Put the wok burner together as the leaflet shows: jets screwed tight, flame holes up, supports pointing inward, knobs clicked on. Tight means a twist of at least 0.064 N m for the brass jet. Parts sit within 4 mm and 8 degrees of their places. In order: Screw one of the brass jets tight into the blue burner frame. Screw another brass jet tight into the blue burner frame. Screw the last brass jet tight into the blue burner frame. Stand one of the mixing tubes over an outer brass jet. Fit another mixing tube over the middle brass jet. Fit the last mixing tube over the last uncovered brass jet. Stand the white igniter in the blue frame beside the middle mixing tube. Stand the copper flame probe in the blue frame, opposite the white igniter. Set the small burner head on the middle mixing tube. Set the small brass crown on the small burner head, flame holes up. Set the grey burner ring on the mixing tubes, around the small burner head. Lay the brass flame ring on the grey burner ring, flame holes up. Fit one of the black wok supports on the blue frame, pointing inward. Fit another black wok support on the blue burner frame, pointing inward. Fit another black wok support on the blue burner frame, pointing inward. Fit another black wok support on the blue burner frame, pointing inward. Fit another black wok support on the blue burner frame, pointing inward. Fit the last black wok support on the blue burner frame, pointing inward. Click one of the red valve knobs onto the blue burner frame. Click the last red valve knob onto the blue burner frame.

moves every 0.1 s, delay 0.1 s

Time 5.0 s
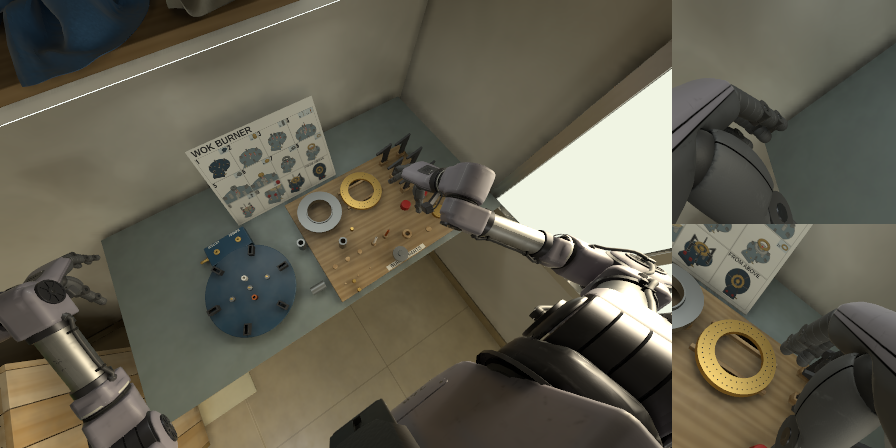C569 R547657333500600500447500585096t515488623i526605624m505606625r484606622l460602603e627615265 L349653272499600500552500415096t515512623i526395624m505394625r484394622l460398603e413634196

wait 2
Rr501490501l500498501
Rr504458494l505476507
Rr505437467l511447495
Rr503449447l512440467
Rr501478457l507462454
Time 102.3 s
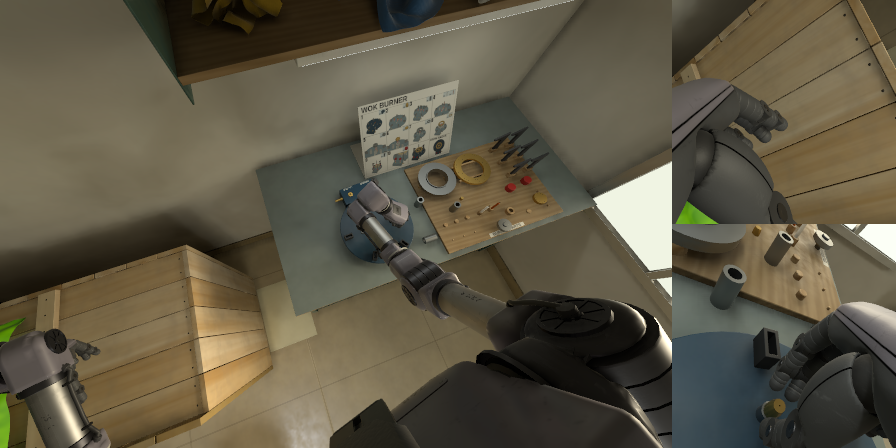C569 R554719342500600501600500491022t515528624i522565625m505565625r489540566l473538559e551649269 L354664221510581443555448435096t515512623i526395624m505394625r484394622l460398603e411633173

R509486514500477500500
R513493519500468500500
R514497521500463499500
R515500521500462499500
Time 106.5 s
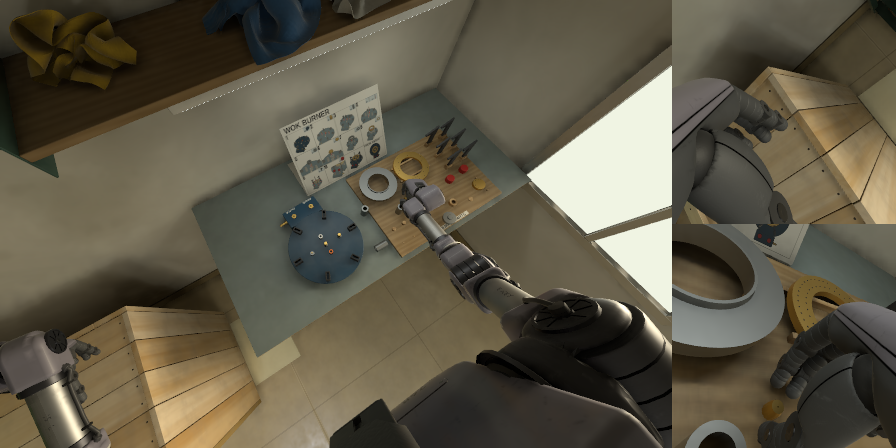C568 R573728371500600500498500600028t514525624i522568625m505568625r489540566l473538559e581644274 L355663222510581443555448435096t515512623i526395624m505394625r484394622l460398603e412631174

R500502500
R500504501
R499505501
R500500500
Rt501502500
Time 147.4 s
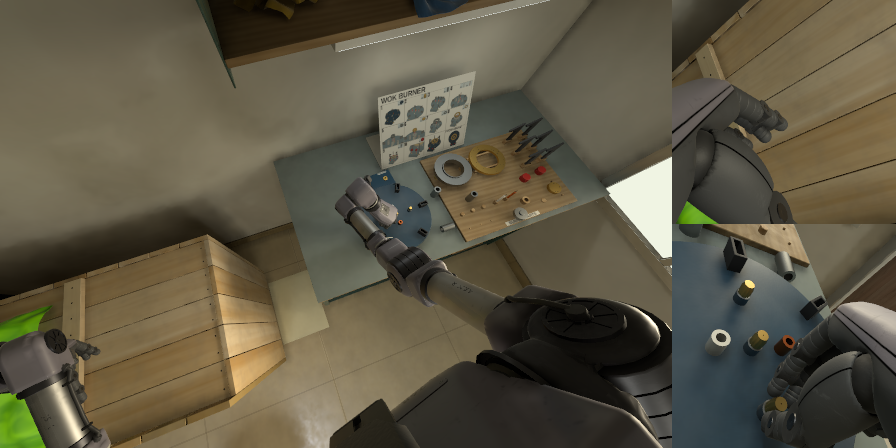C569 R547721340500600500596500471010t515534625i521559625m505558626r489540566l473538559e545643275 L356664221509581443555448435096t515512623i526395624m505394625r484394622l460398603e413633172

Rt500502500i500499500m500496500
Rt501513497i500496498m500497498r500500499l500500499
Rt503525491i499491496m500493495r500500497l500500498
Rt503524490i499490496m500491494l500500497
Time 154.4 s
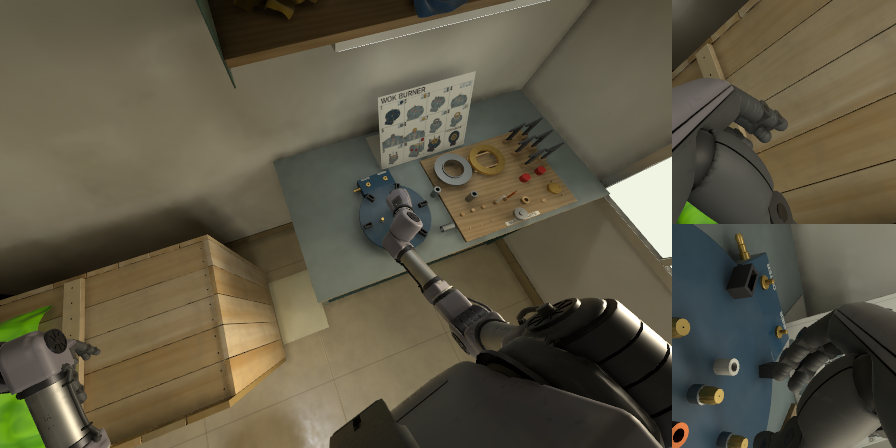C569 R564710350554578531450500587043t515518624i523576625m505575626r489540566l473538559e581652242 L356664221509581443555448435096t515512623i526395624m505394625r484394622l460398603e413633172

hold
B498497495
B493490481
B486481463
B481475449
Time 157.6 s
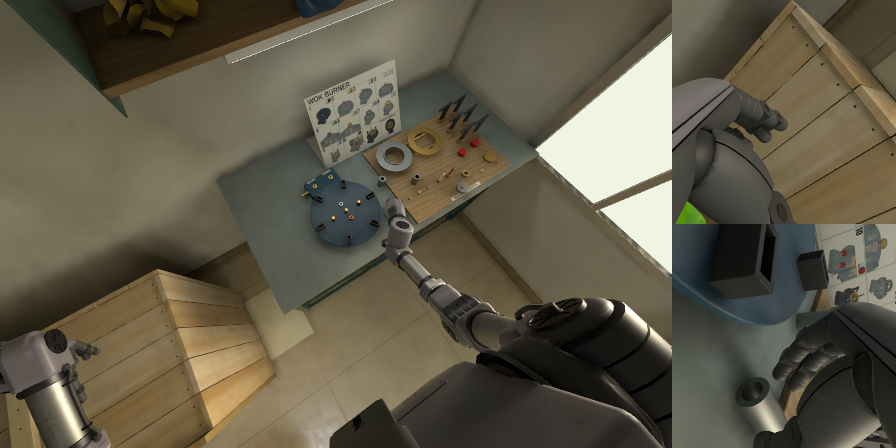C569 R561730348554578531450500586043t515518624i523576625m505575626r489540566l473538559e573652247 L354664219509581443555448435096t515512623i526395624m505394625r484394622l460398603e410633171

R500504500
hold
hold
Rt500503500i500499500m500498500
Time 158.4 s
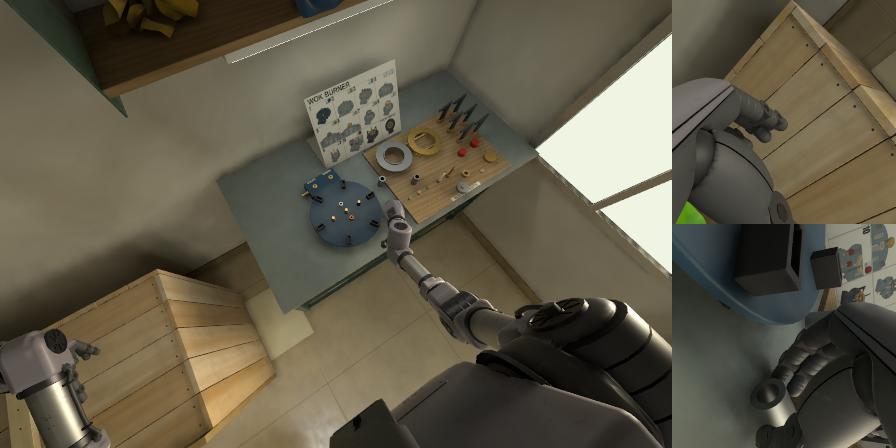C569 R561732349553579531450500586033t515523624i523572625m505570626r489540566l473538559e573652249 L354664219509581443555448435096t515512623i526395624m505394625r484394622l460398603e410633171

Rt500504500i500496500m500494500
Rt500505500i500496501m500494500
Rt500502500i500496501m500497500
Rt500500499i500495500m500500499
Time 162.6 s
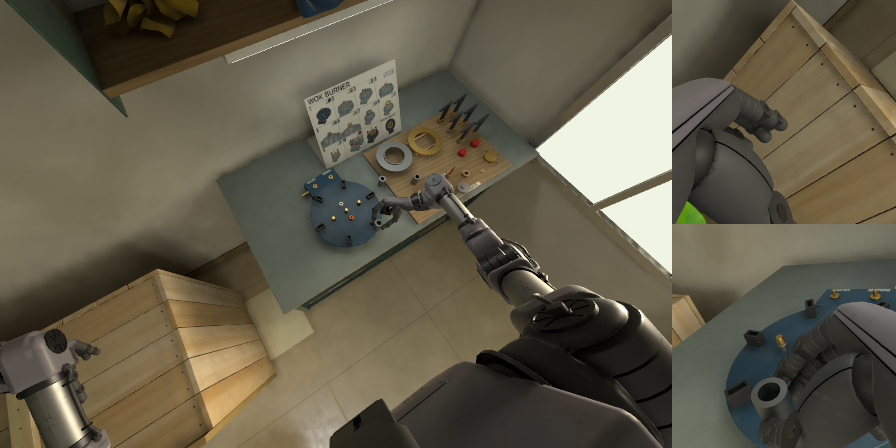C569 R538707329449562440424500565020t515528624i522564625m505562625r488542556l472540551e594639274 L354664219509581443555448435096t515512623i526395624m505394625r484394622l460398603e410633171

B521467538
B527458548
B529454551
B527458547
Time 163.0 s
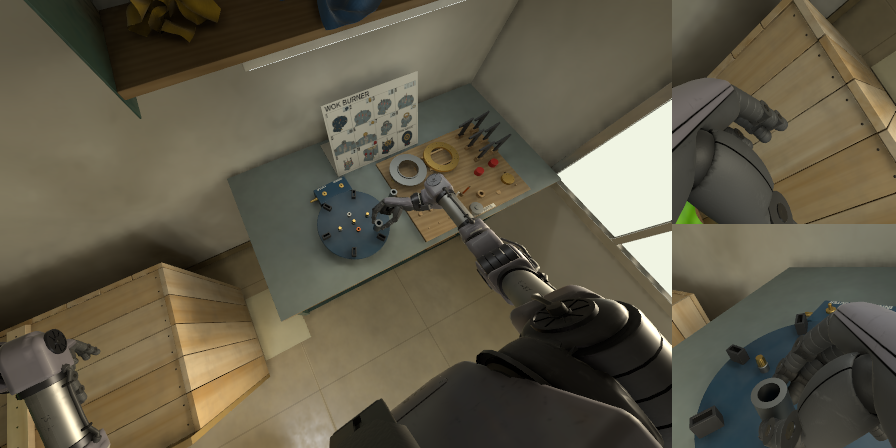C569 R539707335450562439423500563020t515528624i522564625m505562625r488543556l472540551e596639277 L357664221511582443557448436096t515512623i526395624m505394625r484394622l460398603e413633173

B521467537
B513480523
hold
hold
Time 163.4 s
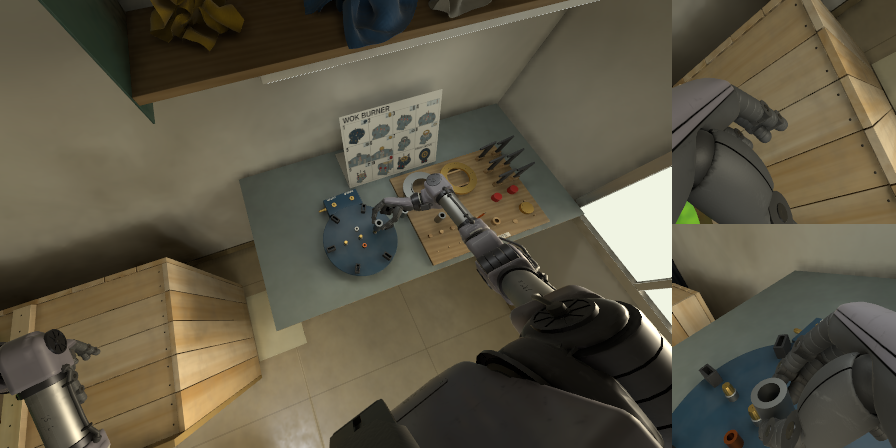C569 R539707330449562440424500565020t515528624i522564625m505562625r488543556l472540551e594639275 L355664220510582443555448435096t515512623i526395624m505394625r484394622l460398603e412633171

R500501499
hold
hold
hold
R500505501501500499500
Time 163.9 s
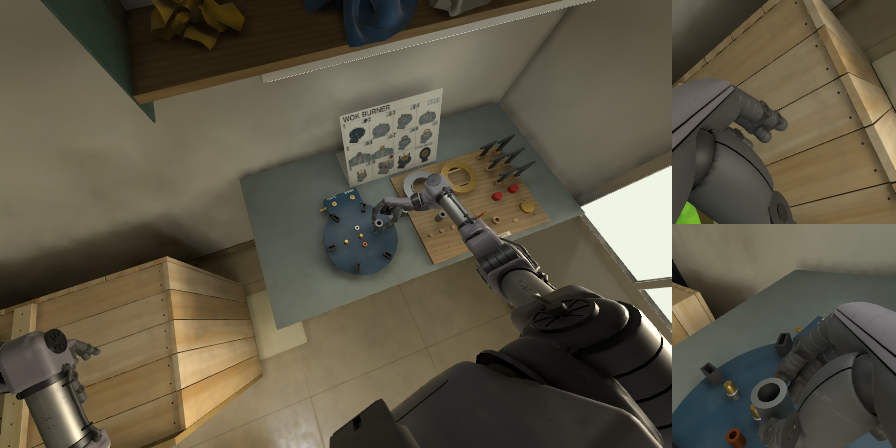C569 R538705329449562441424500565020t515528624i522564625m505562625r488543556l472540551e593637275 L353662220509581443555448435096t515512623i526395624m505394625r484394622l460398603e410630171

R500509501502500498500
R499509500502500498500
R499507500502500498500
hold
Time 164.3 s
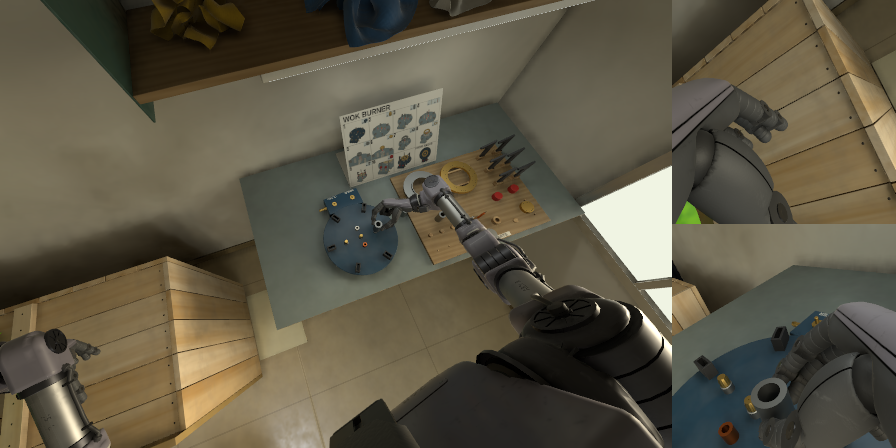C569 R538709330450564442424500565020t515528624i522564625m505562625r488543556l472540551e592637275 L353662220509581443555448435096t515512623i526395624m505394625r484394622l460398603e410630171

R500501501
hold
hold
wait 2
R501501501
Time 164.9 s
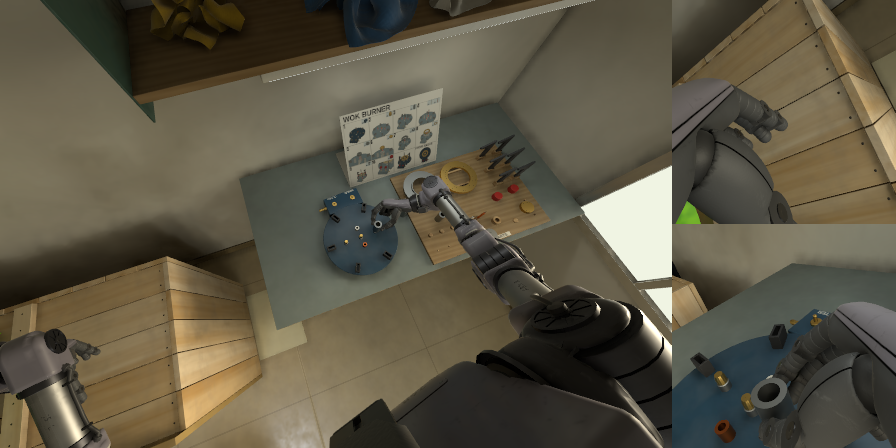C569 R538709330451565443424500565020t515528624i522564625m505562625r488543556l472540551e591637275 L353662220509581443555448435096t515512623i526395624m505394625r484394622l460398603e410630171

R501503501
R500505500
R499506499
R500506499
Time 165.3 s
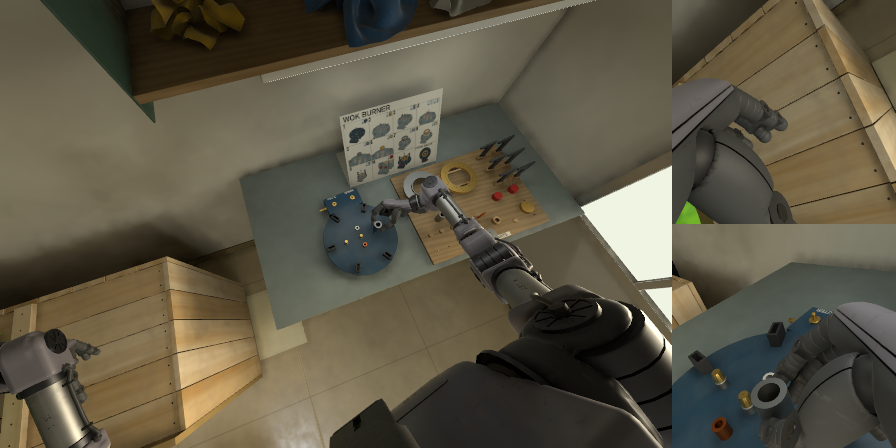C569 R538711330450565443424500565020t515528624i522564625m505562625r488543556l472540551e590637276 L353662220509581443555448435096t515512623i526395624m505394625r484394622l460398603e410630171

R500506500
R500506501
R500505501
R500505500
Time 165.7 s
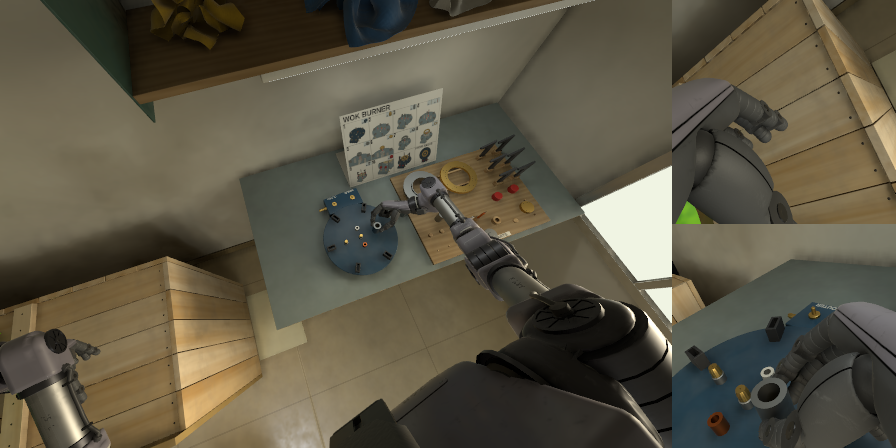C569 R538713330450565442424500565020t515528624i522564625m505562625r488543556l472540551e588638277 L353662220509581443555448435096t515512623i526395624m505394625r484394622l460398603e410630171

R500506500
R500506500
R500505500
R500506500
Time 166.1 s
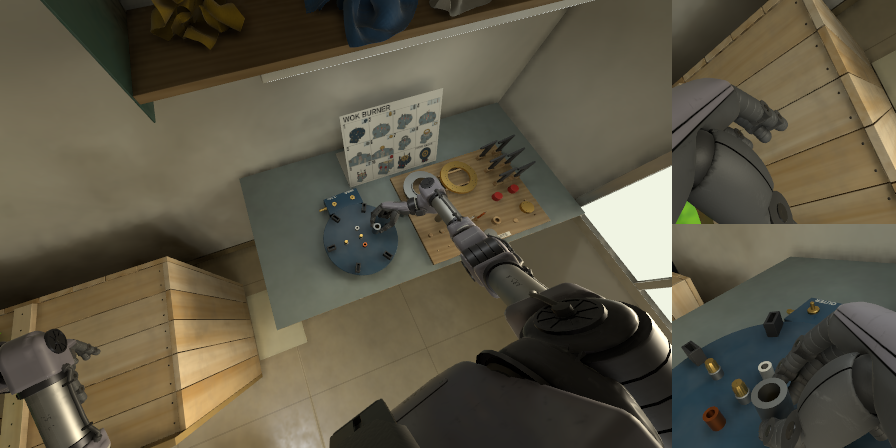C569 R538716330450565442424500565020t515528624i522564625m505562625r488543556l472540551e585637279 L353662220509581443555448435096t515512623i526395624m505394625r484394622l460398603e410630171

R500506500
R500505500
R500500500
hold
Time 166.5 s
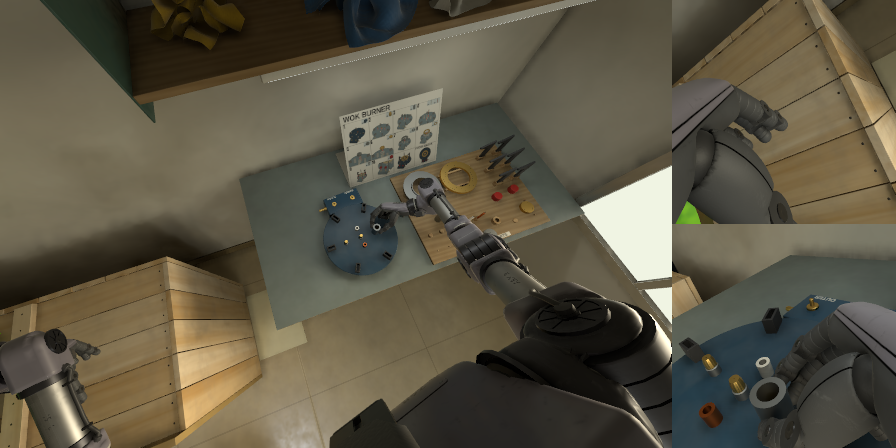C569 R538717330450565442424500565020t515527624i522563625m505562625r488543556l472540551e583637280 L353662220509581443555448435096t515512623i526395624m505394625r484394622l460398603e410631171

hold
R500500500
hold
hold
Rt501518495i500492498m500491496
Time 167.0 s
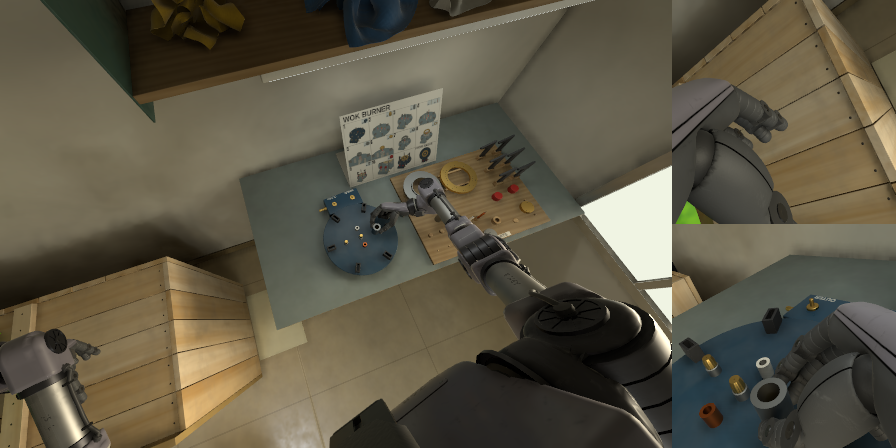C569 R538717330451565443424500565020t515527624i522563625m505562625r488543556l472540551e584637280 L353662220509581443555448435096t515512623i526395624m505394625r484394622l460398603e410630171

Rt500506499i500497500m500497499
Rt500499500i500501500m500501500
hold
R500500499m500501500
Rt500500499i500501500m500501500
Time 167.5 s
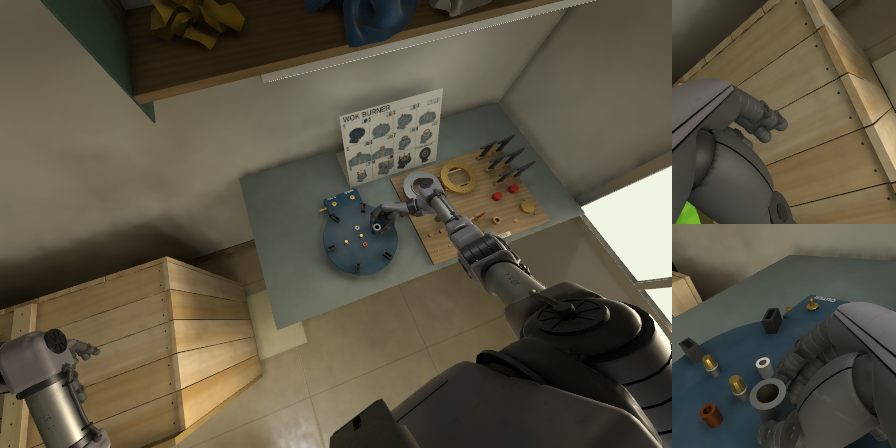C569 R538717330451565443424500565024t515525625i522565626m505563625r488543556l472540551e584637280 L353662220509581443555448435096t515512623i526395624m505394625r484394622l460398603e410630171

Rt500498500i500503500m500503500
Rt500494500i501507500m500509500r500499503l500499502
Rt500492500i501509500m500510500r500499505l500499504
Rt500496500i501506500r500499505l500499505
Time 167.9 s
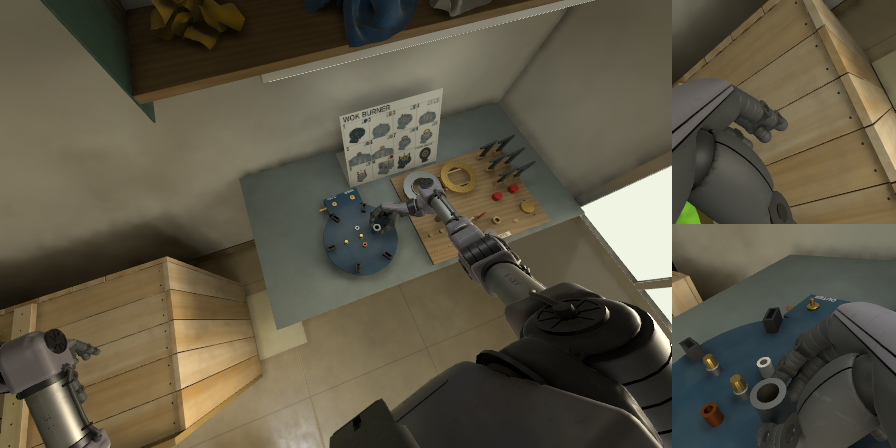C569 R538717330451565443424500565030t515523624i522568626m505567625r488543557l472540551e584637280 L353662220509581443555448435096t515512623i526395624m505394625r484394622l460398603e410630171

Rr500499505l500499505
Rr500499504l500499504
Rr500498504l500499503
Rl500499502
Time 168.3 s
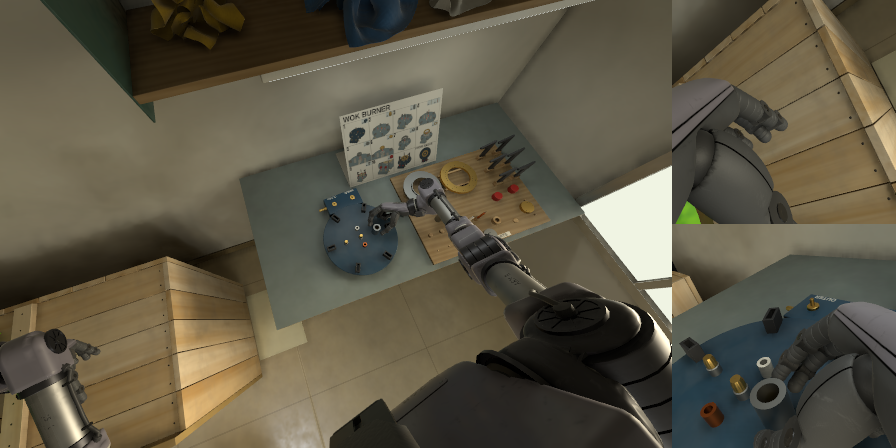C569 R538717330451565443424500565041t515519624i523574626m505575625r489541563l473538557e584637280 L353662220509581443555448435096t515512623i526395624m505394625r484394622l460398603e410630171

hold
R500499500l500500501
R501498500t500499500i500502500m500501500
R501490501
R503483503502500498500
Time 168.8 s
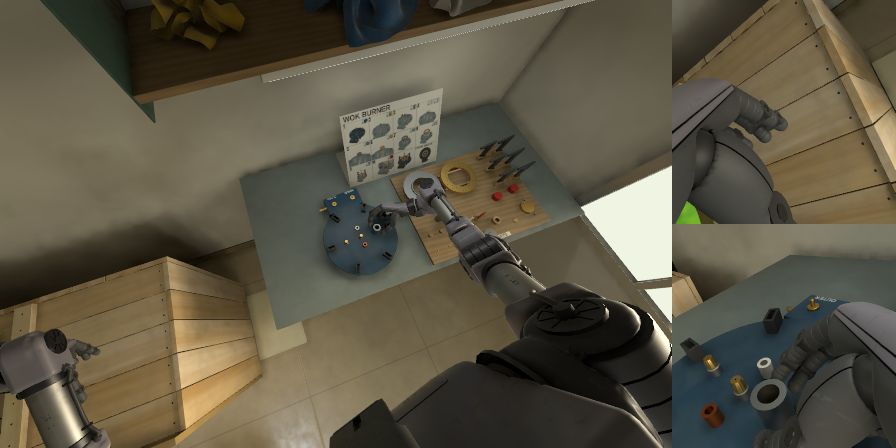C569 R538716330451565442424500565041t515519624i523575626m505575625r489540566l473538559e584637279 L353662220509581443555448435096t515512623i526395624m505394625r484394622l460398603e410630171

R515483510510500492500
R528488517518500485500
R538496524524500480500
R541502528528500477500
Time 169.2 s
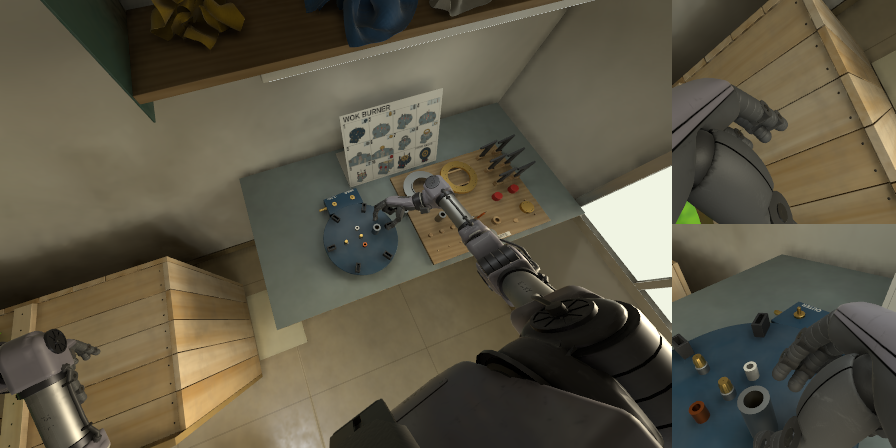C569 R544711334459577452424500565043t515518624i523576626m505576625r489540566l473538560e595637273 L353662220509581443555448435096t515512623i526395624m505394625r484394622l460398603e410630171

R541505528528500477500
R537505525525500479500
R529505519520500483500
R522505514516500487500
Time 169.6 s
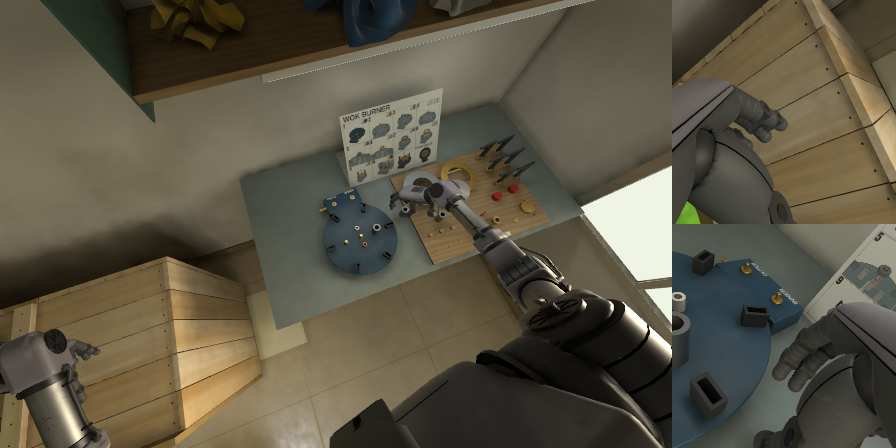C569 R562713347488598486424500565043t515518624i523576626m505576625r489540566l473538560e604635266 L353662220509582443555448435096t515512623i526395624m505394625r484394622l460398603e410630171

R513504508509500492500
hold
R500501501501500499500
R500501500
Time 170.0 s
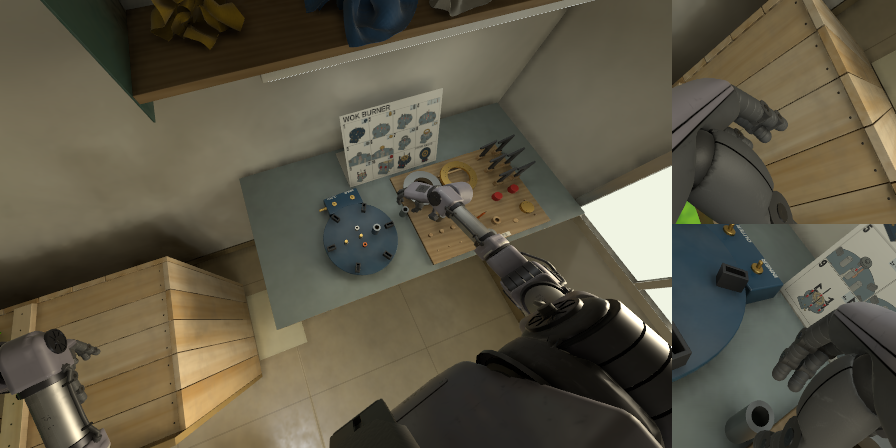C569 R568714351500600500424500565043t515518624i523576626m505576625r489540566l473538560e605635264 L353662220509581443555448435096t515512623i526395624m505394625r484394622l460398603e410630171

hold
R500501500
R500508499
R500516499
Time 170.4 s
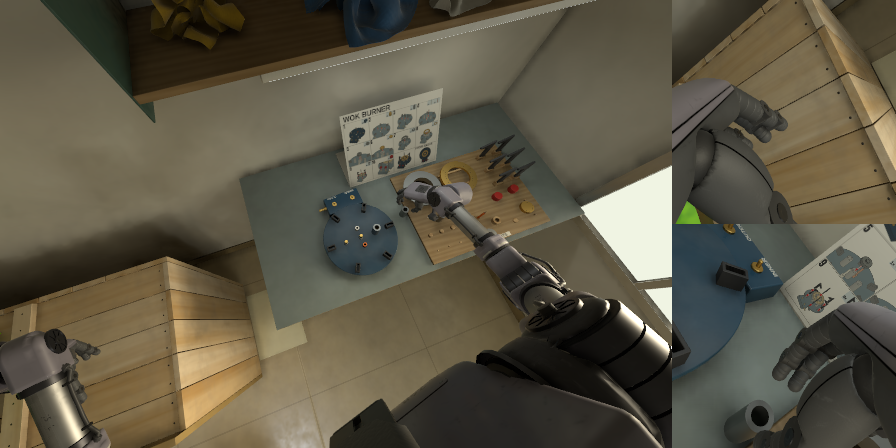C569 R568714351500600500424500565043t515518624i523576626m505576625r489540566l473538560e605635264 L353662220509581443555448435096t515512623i526395624m505394625r484394622l460398603e410630171

R499521499
R499519500
R500515500
R501509500
